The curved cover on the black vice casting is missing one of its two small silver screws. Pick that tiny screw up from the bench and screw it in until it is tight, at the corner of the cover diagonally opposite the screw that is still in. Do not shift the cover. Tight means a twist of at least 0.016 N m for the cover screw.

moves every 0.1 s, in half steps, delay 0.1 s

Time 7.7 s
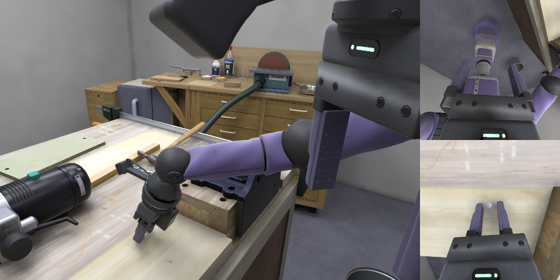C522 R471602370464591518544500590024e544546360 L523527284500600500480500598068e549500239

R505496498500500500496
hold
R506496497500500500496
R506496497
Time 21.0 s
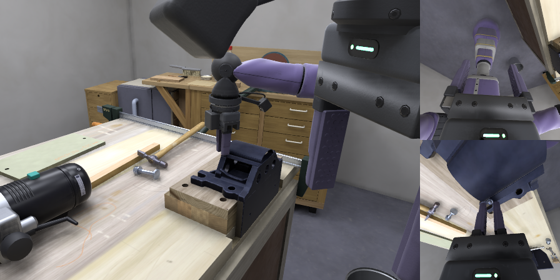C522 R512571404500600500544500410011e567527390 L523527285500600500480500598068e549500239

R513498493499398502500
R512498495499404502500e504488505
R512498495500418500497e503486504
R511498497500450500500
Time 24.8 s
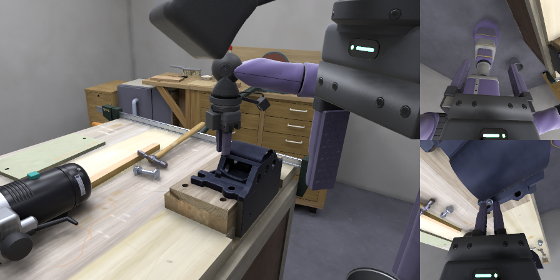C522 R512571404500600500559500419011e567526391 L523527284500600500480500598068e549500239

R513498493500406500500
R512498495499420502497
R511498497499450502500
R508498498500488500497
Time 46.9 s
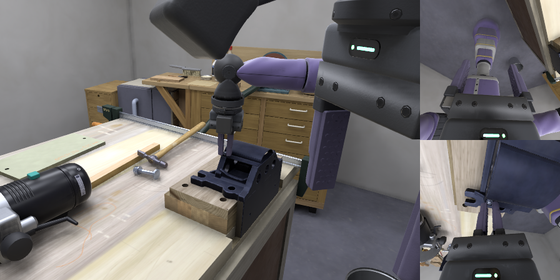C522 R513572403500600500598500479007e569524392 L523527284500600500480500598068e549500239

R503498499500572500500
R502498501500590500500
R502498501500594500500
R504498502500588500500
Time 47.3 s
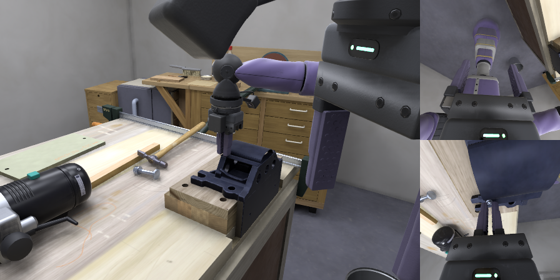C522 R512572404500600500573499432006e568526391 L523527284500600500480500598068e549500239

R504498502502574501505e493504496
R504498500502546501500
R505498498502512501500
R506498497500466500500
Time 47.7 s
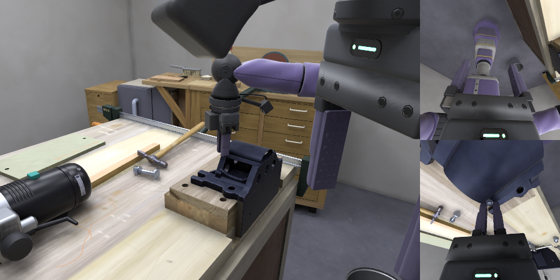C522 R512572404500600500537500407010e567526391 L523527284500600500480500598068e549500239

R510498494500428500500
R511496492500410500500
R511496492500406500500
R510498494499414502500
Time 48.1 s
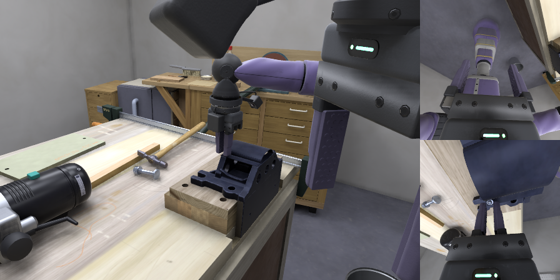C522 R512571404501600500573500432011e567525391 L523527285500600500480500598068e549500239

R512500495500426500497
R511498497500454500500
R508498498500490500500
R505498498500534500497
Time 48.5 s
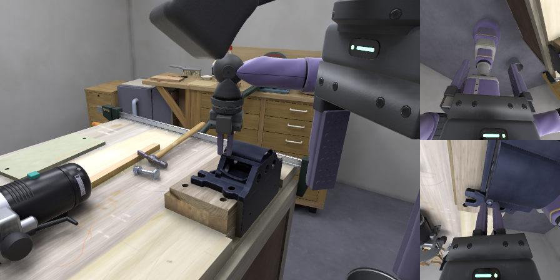C522 R513572403500600500598500478007e568524392 L523527284500600500480500598068e549500239

R503498499500572500500
R502498501500590500500
R502498501502594501500
R502498501502586501500
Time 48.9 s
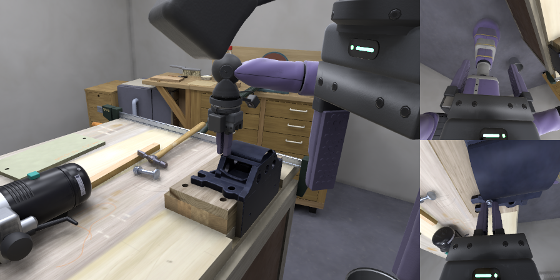C522 R512572404501600500573499432007e567525391 L523527284500600500480500598068e549500239

R504498502501574503504
R504498500501546503500
R505498498500510500500
R507498495500466500500
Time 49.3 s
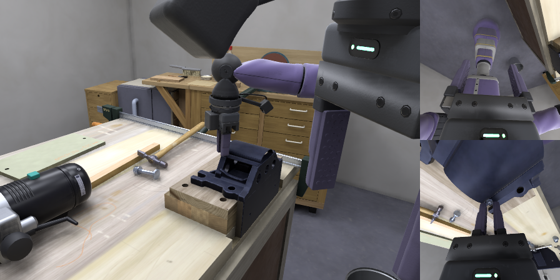C522 R512572404500600500537500407011e567527390 L523527284500600500480500598068e549500239

R510498494500428500500
R510498494500412500500
R511498492500408500500
R513498493500414500500
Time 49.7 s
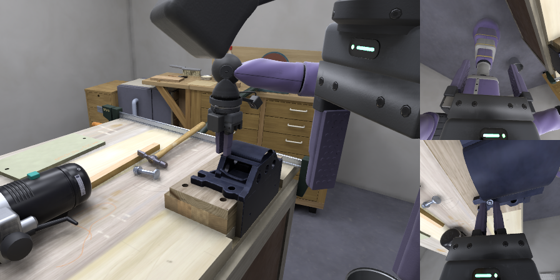C522 R512572404501600500579500438011e567526391 L523527284500600500480500598068e549500239

R512498495499428502497e504488505
R509498496499456502500e501490503
R508498498500488500497
R504498500500534500500
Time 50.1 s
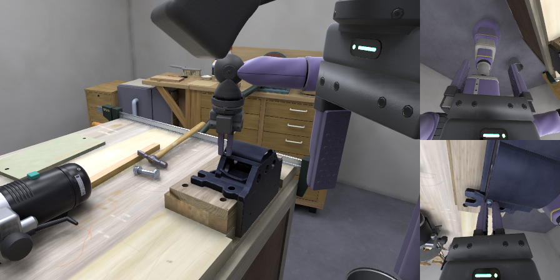C522 R513572403500600500597500477007e569523392 L523527284500600500480500598068e549500239

R503498499500572500500
R502498501500588500500
R504498502502592501500
R504498502502586501500
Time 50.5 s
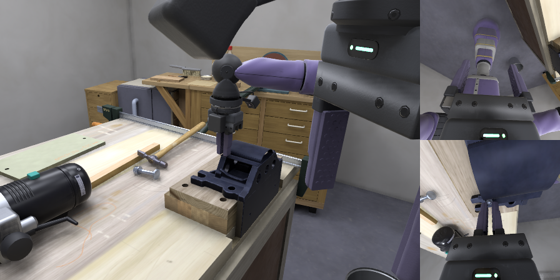C522 R512572404500600499573499432007e567525391 L523527284500600500480500598068e549500239

R504498502500574500504
R506498501500546500500
R507498499502518501500
hold
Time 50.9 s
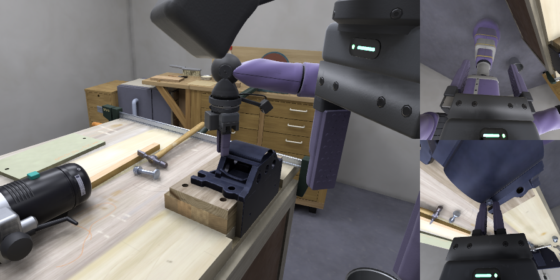C522 R512572404500600499536499407010e567526391 L523527284500600500480500598068e549500239

hold
hold
hold
R507498495500462500500
R510498494500424500500
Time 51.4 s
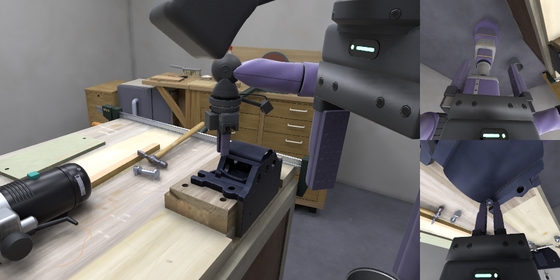C522 R512572404500600500539500408011e567526391 L523527284500600500480500598068e549500239

R511498492500410500500
R511496492500410500500
R510498494500416500500
R511498497500426500497
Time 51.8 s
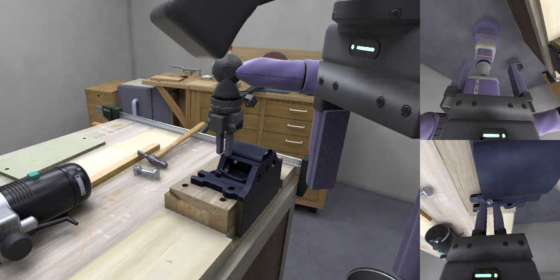C522 R512572403501600500588500452011e568525391 L523527284500600500480500598068e549500239

R511498497499454502500
R508498498499490502500
R505498498500534500497
R503498499500570500500
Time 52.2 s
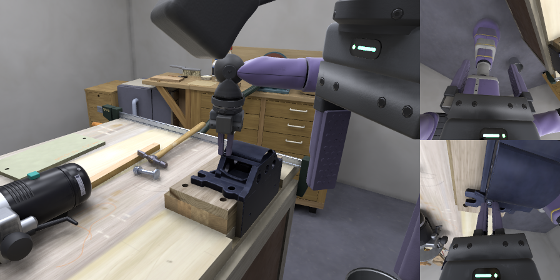C522 R513572403500600500596500473006e569523392 L523527284500600500480500598068e549500239

R503498499500588500500
R502498501500592500500
R502498501502586501500
R504498502502572501505
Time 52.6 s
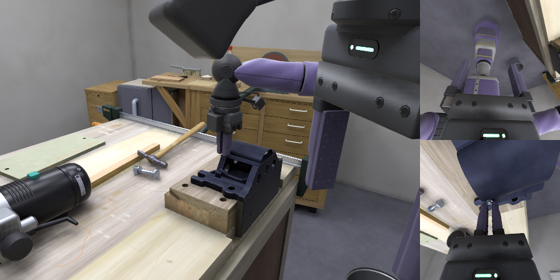C522 R512572404501600499567499426006e567526391 L523527284500600500480500598068e549500239

R504498500500544500500
R505498498500512500500
R507498495502468501500
R510498494502430501500
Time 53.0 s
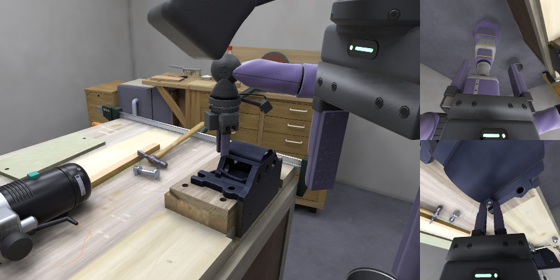C522 R512572404501600500541500409011e566527390 L523527284500600500480500598068e549500239

R511498492500412500500
R511498492500408500500
R512498495500414500500
R512498495498428499497
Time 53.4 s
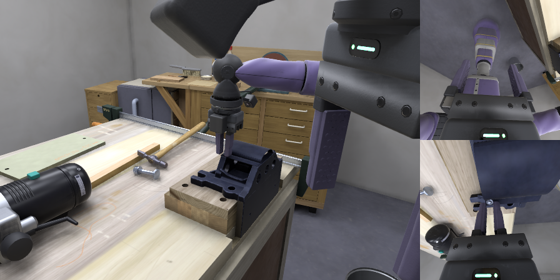C522 R512572404500600501584500445011e568525391 L523527284500600500480500598068e549500239

R509496496500456500500
R508498498499490502497
R505498498499534502497
R503498499500570500500e491506495
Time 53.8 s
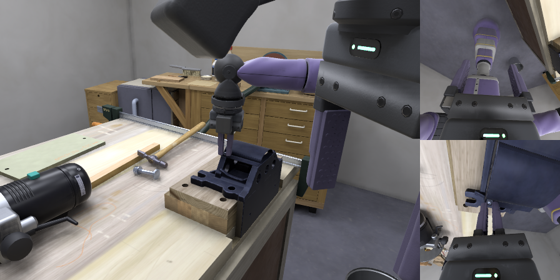C522 R513572403500600500596500473007e569524392 L523527284500600500480500598068e549500239

R503498499500586500500
R502498501500590500500
R504498502500586500500
R504498502502572501504
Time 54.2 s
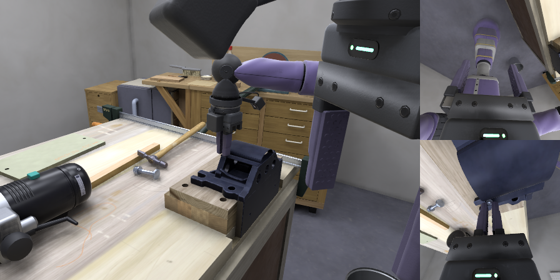C522 R512572404501600500567499426006e567525391 L523527284500600500480500598068e549500239

R504498500502544501500
R506498497500512500500
R509498496500468500500
R510498494500430500500
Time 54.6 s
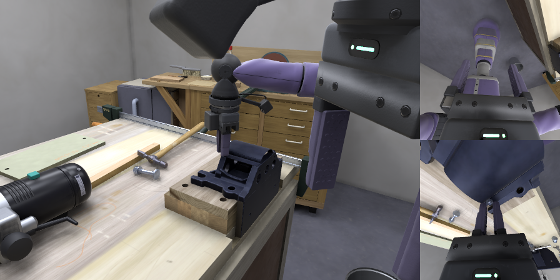C522 R512572404501600500541500409010e567526390 L523527284500600500480500598068e549500239

R511498492500412500500
R511498492499410502500
R510498494499416502500
R511498497500428500497
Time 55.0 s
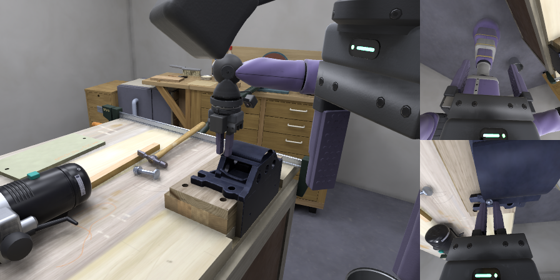C522 R512572403500600500584500445010e568525391 L523527284500600500480500598068e549500239

R511498497500456500500
R508498498500490500500
R505498498500532500497
R503498499500570500500
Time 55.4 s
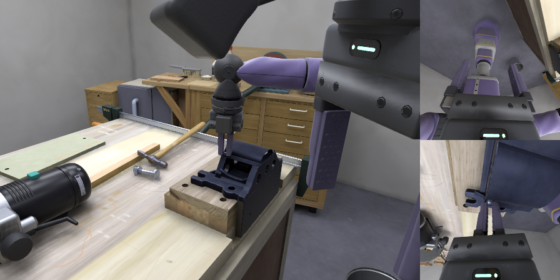C522 R513572403500600500596500472006e568524392 L523527284500600500480500598068e549500239

R503498499502588501500
R502498501502590501500
R504498502500584500500
R504498502500572500505
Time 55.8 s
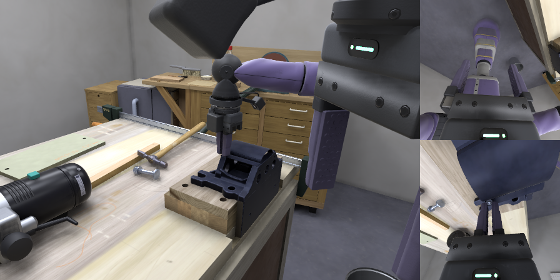C522 R512572404501600500561500420006e567526391 L523527284500600500480500598068e549500239

R504496500502544501500
R505496498502516501500
hold
hold
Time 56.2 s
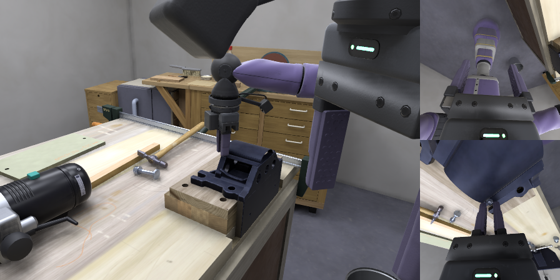C522 R512571404501600500536500407011e567527390 L523527284500600500480500598068e549500239

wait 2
R509500496499464502500
R510500494499428502500
R511498492500412500500
R511498492500410500500
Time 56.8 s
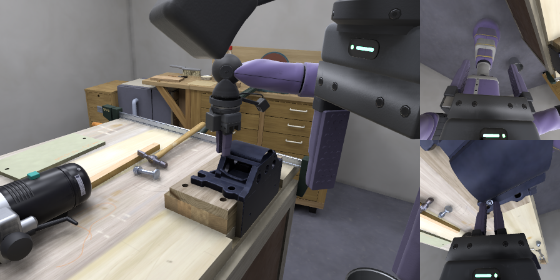C522 R512572404500600500560500420011e567526391 L523527284500600500480500598068e549500239

R512498495500416500500e503488504
R512498495500428500497
R509496496500458500500
R508496498500490500497
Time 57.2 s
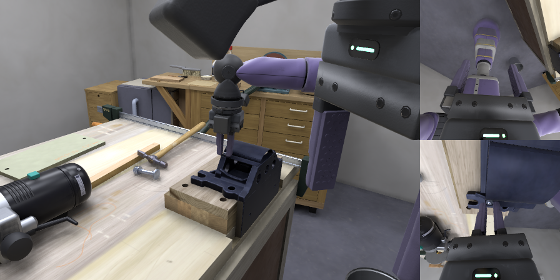C522 R513572403500600500594500465011e568523392 L523527284500600500480500598068e549500239

R505498498500532500500
R503498499500570500497
R503498499502586501500
R504498502502590501500
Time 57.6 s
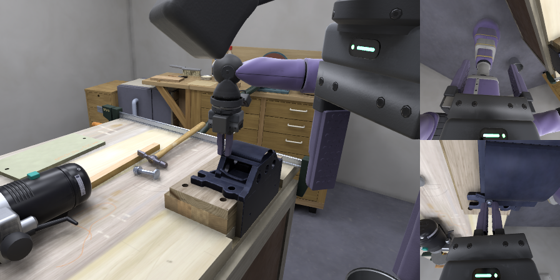C522 R512572403501600500588499452006e568524391 L523527284500600500480500598068e549500239

R504498502500584500500
R504498500500572500505
R504498500501544503500
R507498499501510503500
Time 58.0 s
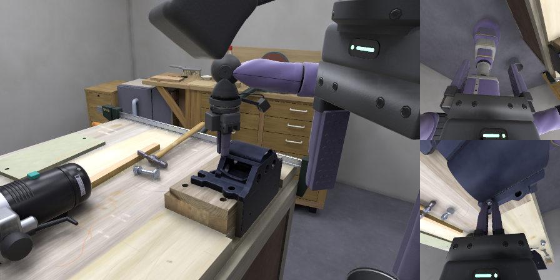C522 R512572404501600500543499410006e567526391 L523527284500600500480500598068e549500239

R509498496500466500500
R510498494500432500500
R511498492500414500500
R511498492502410501500
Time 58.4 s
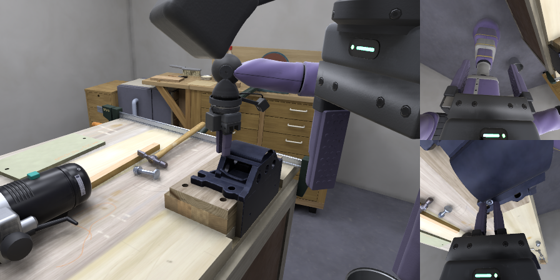C522 R512572404500600500554499416011e567526391 L523527284500600500480500598068e549500239

R510498494500418500500
R511498497500430500497
R509498496500456500500
R509498496500488500500
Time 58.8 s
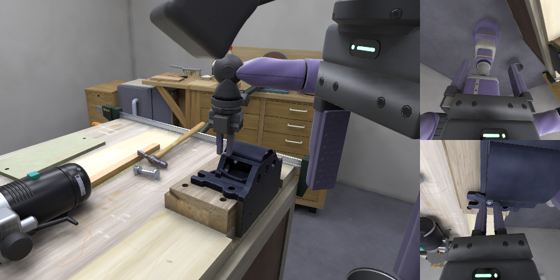C522 R513572403500600500595500469011e568524392 L523527284500600500480500598068e549500239

R505498498500532500497
R503498499500570500500
R503498499500586500500
R504498502500588500500
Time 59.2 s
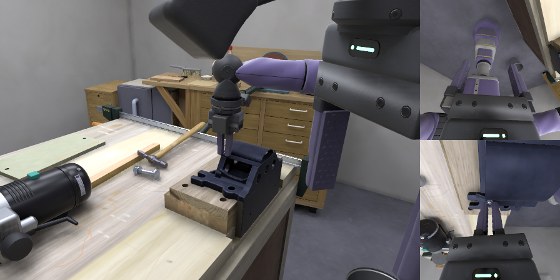C522 R512572403501600500588499452007e568525391 L523527284500600500480500598068e549500239

R504498502501584503500
R504498500502572501504
R504498500500542500500e493500496
R505498498500510500500
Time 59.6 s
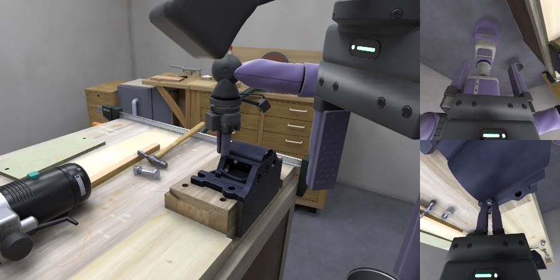C522 R512572404500600500544500410007e567527390 L523527284500600500480500598068e549500239

R509498496502468501500
R510498494502432501500
R510498494500414500500
R511498492500412500500
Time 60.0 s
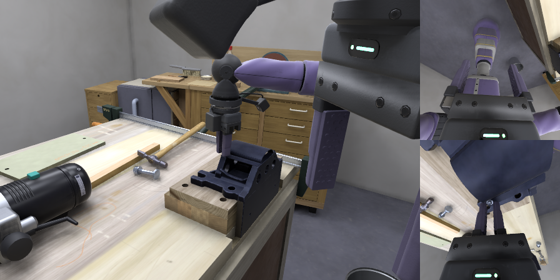C522 R512572404500600501560500420011e567525391 L523527284500600500480500598068e549500239

R510498494499418502500
R512498495499430502497
R511498497500458500500
R508496498500490500500
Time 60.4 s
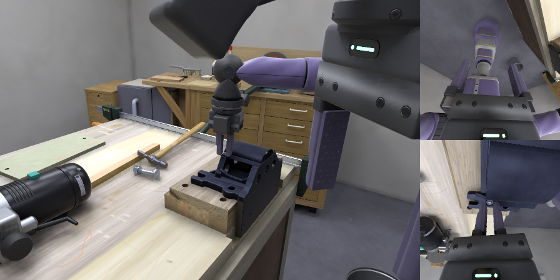C522 R513572403500600500595500469011e569523392 L523527284500600500480500598068e549500239

R505498498500532500500
R503498499500568500497
R503498499500584500500
R502498501500588500500
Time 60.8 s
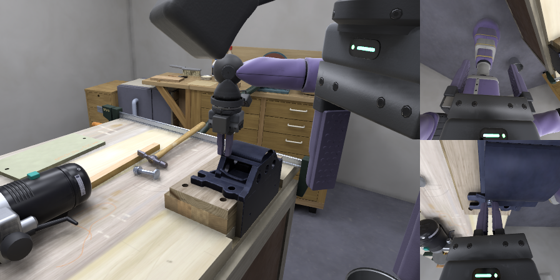C522 R512572404500600500588500452007e568524391 L523527284500600500480500598068e549500239

R504498502500582500500
R504498500502570501504
R504498500502544501500
R505496498500518500500
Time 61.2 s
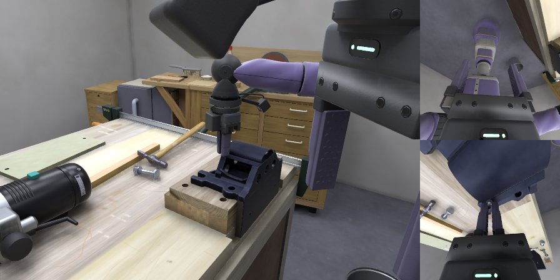C522 R512572404501600500550499413006e567526391 L523527284500600500480500598068e549500239

hold
hold
hold
hold
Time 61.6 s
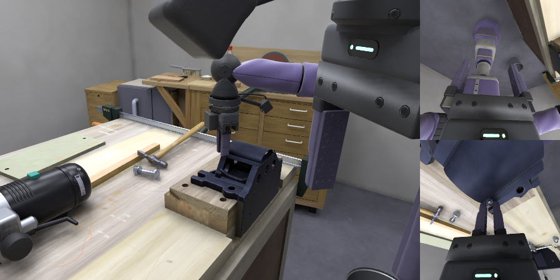C522 R512572404501600500537499407010e566526390 L523527284500600500480500598068e549500239

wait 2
R507500495501464503500
R510500494499428502500
R513498493500414500500
R511498492500412500500
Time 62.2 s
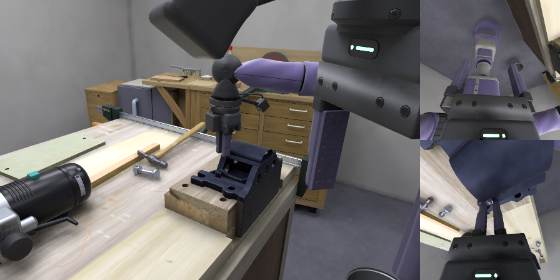C522 R512572404500600500560500420010e567526391 L523527284500600500480500598068e549500239

R510498494500418500500
R511498497500430500497
R511498497500458500500
R509498496500490500500
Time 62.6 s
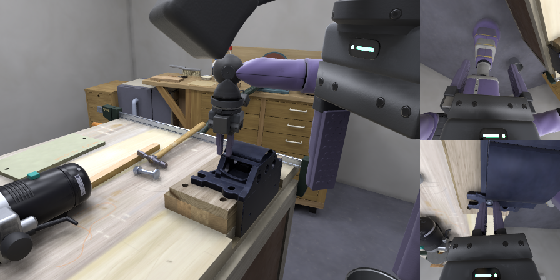C522 R513572403500600500595500469008e568524392 L523527284500600500480500598068e549500239

R505498498500532500497
R503498499500568500500
R503498499502584501500
R502498501502588501500
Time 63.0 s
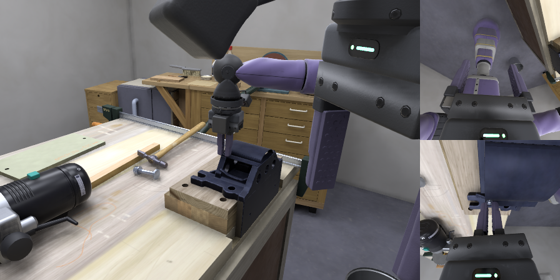C522 R512572404501600500588499452006e568525391 L523527284500600500480500598068e549500239

R504498502500582500500
R504498500499570502505
R504498500502542501500
R505498498502510501500
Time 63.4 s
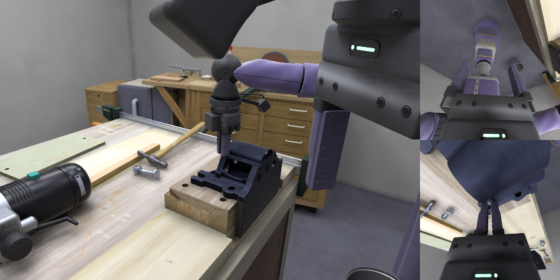C522 R512572404500600500544499410009e567527390 L523527284500600500480500598068e549500239

R509498496500468500500
R510498494500434500500
R510498494500416500500e501490503
R511498492499412502500
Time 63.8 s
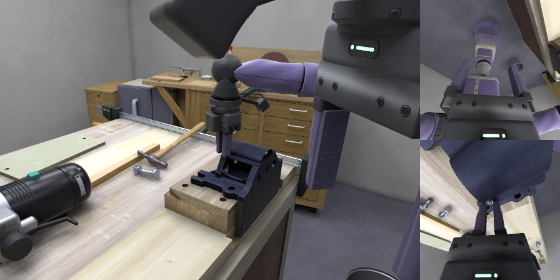C522 R512572404501600500554500416011e567526391 L523527284500600500480500598068e549500239

R511498492499420502500
R512496495500432500497
R511496497500456500500
R508498498500488500500
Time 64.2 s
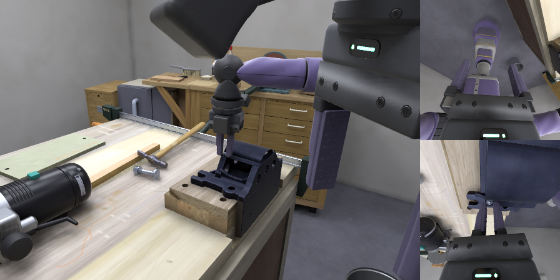C522 R513572403500600500595500468011e569523392 L523527284500600500480500598068e549500239

R505498498500532500497
R503498499500568500500
R503498499500584500500
R504498502500588500500
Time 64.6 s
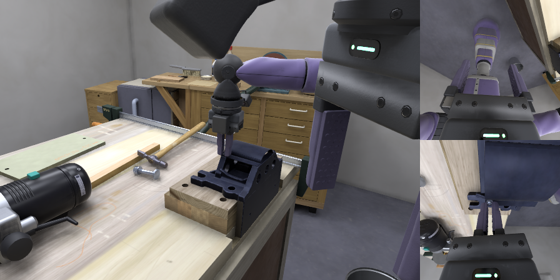C522 R512572403501600500588500452007e568524391 L523527284500600500480500598068e549500239

R504498502502582501500
R504498500502570501504
R507498499500542500500
R508498498500510500500
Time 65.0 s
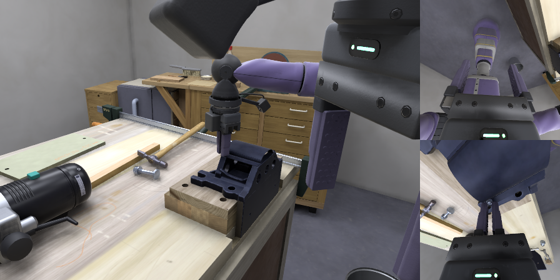C522 R512572404501600500549500413006e567526391 L523527284500600500480500598068e549500239

R507498495502468501500
R510498494502432501500
R510498494500416500500
R510498494499414502500
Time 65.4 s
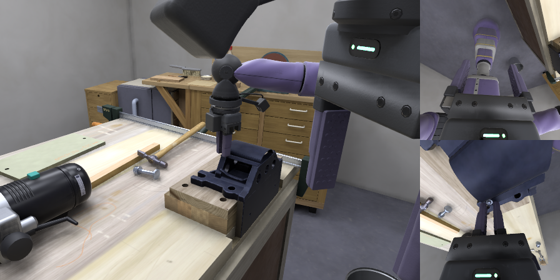C522 R512572404500600501560500420011e567526391 L523527284500600500480500598068e549500239

R510498494499420502500
R512498495500432500497
R511498497500458500500
R508498498500488500500
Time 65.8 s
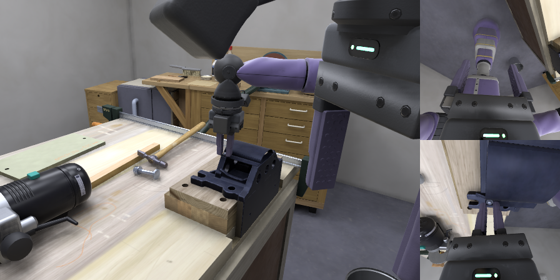C522 R513572403500600500593500463011e569524392 L523527284500600500480500598068e549500239

R505498498500530500497
R504498500500568500500
R504498500500584500500
R504498500500586500500
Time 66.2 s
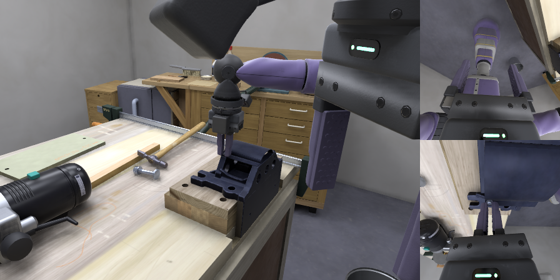C522 R512572403500600500587500451007e568525391 L523527284500600500480500598068e549500239

R504498500500580500500
R504498500500570500504
R507498499502542501500e492502498
R507498499502516501500
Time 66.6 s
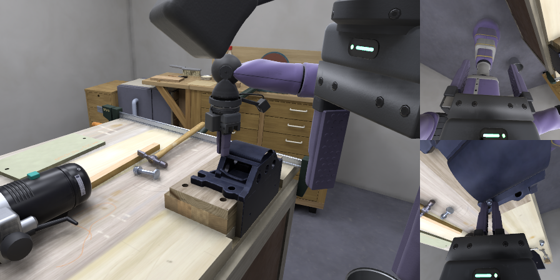C522 R512572404500600500545499411006e567527391 L523527284500600500480500598068e549500239

R508498498500504500500
hold
hold
hold
